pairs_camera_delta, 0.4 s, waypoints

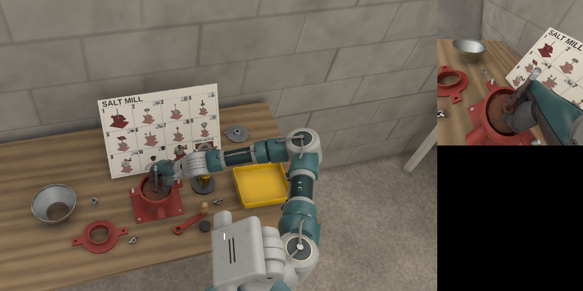R -209 141 1483, -30 71 63, -75 -59 30, 10, tips 14 30 124, 15 65 125, 7 44 67, -10 40 60, -21 41 54. Base. Camera 2153, 10 -59 -80

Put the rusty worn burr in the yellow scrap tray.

position x=+1 y=-6 z=-7 rotation rx=+0.0 ry=+0.1 rz=+0.2 grip=-10 thumb thumb_x=+6 thumb_y=+36 thumb_z=-17 index index_x=+8 index_y=-38 index_z=-19 middle middle_x=+0 middle_y=+0 middle_z=-3 ring ring_x=+0 ring_y=+1 ring_z=-2 little little_x=+0 little_y=+0 little_z=-2 | base forward=+0 left=+0 turn_left=+0.0
